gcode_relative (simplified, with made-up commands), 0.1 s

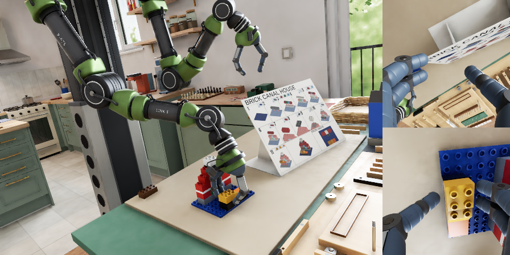R 541 -20 53, -14 0 -99, -99 7 14, 44, tips 0 -17 146, 12 45 147, -12 45 146. L 439 320 376, 0 0 -100, 69 72 0, 46, tips 0 32 146, 12 -30 146, -12 -31 147. Base. Camera 1008 -573 467, -70 67 -25, 71 68 -17

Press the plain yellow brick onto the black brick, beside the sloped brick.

T1 G91 G1 X-0.2 Y-0.3 Z14.3 A0.2 B2.6 C0.0 S43.3
